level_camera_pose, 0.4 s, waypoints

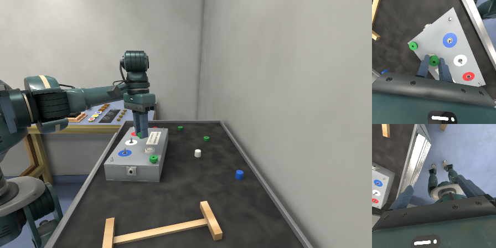R -386 156 313, 0 100 0, -71 0 -70, 110. L -129 248 544, 5 99 -14, -68 14 72, 23. Base. Camera 1457, 1 37 93, 100 -3 0
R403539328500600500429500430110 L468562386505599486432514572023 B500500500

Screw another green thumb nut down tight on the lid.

L450561372500600496411502545012
